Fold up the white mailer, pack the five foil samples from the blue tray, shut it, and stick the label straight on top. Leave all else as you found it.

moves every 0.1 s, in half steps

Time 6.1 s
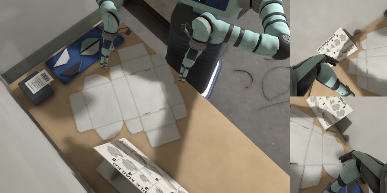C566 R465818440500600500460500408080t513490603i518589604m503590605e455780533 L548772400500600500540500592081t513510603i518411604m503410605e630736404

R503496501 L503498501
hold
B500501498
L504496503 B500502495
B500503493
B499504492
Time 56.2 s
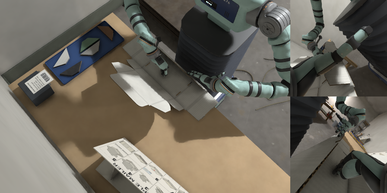C566 R531846436508599490565487425000t511543601i516531600m504541603e489799526 L577841416492599507572510432081t602499527i523379581m503371586e668806398

L475508477497498494500m490508508
L482508484496498496500m493506506
L488506489m495504503
L493504493500496497500m494498497
L501500501501496499500m493494491
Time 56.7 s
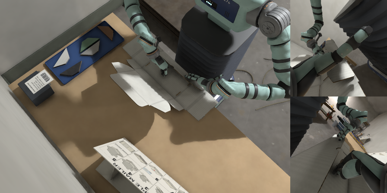C566 R531846436508599490565487425000t511543601i516531600m504541603e489799526 L575842413494600505572508431081t602499527i523379581m504372587e664806396

L513494515503496503500m492494491e522504518
L524492527506494505500m492494491e538506530
L532494533507490507500m497494491e550504538
L534500537507488507500m501494491e554506548
L532508536507488507500m507496493e553506557
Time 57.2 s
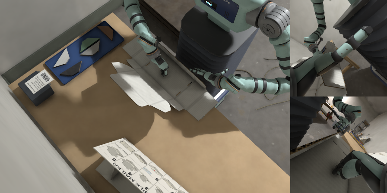C566 R531846436508599490565487425000t511543601i516531600m504541603e489799526 L582841421488599509575515436081t602499527i523379581m499364576e675807404

L530516536507488510500m510499498e552508567
L527524533506488514500m510503503
L539524511503494506500m504505507
L559518475502506486500m497505507
L570516442500516470500m494502503
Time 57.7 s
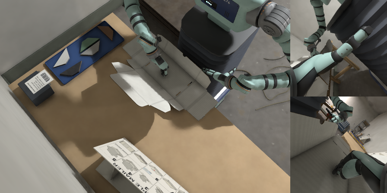C566 R531846436508599489565487425000t511543601i516531600m504541603e489799525 L596847423487598513578518440081t602499527i523379581m508371586e688804415

L569516417501522463500m495500500e501436419
L552510426502518469500e491454437
L523502461
L504498490
hold
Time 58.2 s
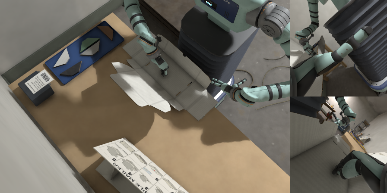C566 R531846436508599490565487425000t511543601i516531600m504541603e489799526 L606849411505599514574506433081t602499527i523379581m504372587e688795403

hold
L490500499
L483500492
L469488471499502499500
L454478452499504499500
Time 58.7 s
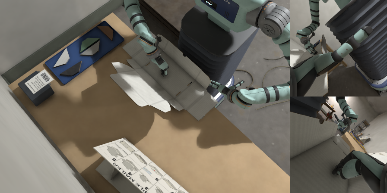C566 R531846436508599490565487425000t511543601i516531600m504541603e489799526 L601848406505599513573505432081t602499527i523379581m504372587e684795400

L443476450500506500500
L436478463501506499500m499494492
L430482481504506496500m497494491
L428484498507506493500m495494491
L431488515511508488500m494494491
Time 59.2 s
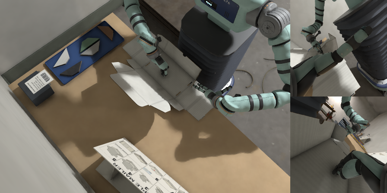C566 R531846436508599490565487425000t511543601i516531600m504541602e489799526 L584844401511598517568505427081t602499527i523379581m503369583e665797388

L436494531514512485500m495494491
L448498542515514484500m498495491
L461502545515514484500m502497494e430514495
L475506542512514484500m507503503e443514499
L486506539511514485500m510512515
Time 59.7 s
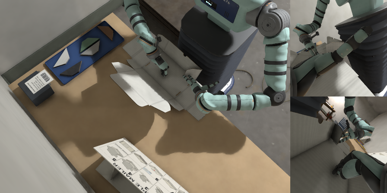C566 R531846436508599490565487425000t511543601i516531600m504541602e489799526 L573844412529592527558505419081t602499527i523379582m503364575e645800384

L494506533505512491500m510514517
L498508526501510499500i500499498m508512515
L505510521500506500500i500498496m504511513
L506506520i500500499m496508509
Li500501501m489504506
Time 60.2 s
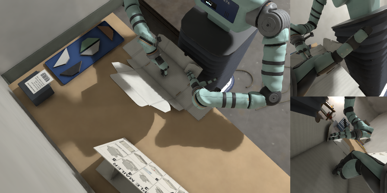C566 R531846436508599490565487425000t511543601i516531600m504541602e489799526 L574846418533591527554506416081t602499527i523379580m508378593e641802385

Li500501502m484499499
Lm483492489
L499498499m491488485
L495492485500498500500m505494493
L495486468499494501500i500501501m511499500
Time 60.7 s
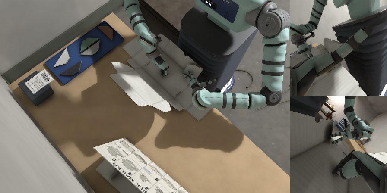C566 R531846436508599490565487425000t511543601i516531600m504541602e489799526 L574846417532591527554506416081t602499527i523379581m493369582e642802385

L500484459493488507500m510502504
L510486454488484513500i499502502
L524490454486482517500i500500501m503501502
L535492451486482517500i500500499m501501501
L539490441490490510500i500499499
